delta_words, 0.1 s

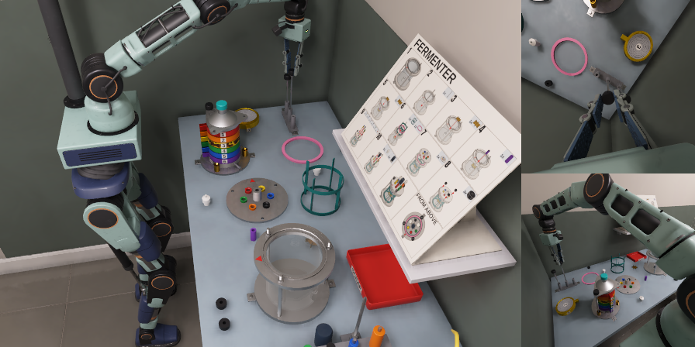R 112 830 1498, 0 100 0, -83 0 56, 25. Base. Camera 1065, 0 67 75, 100 0 0

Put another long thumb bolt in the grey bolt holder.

R down 9 close 25 B500500500
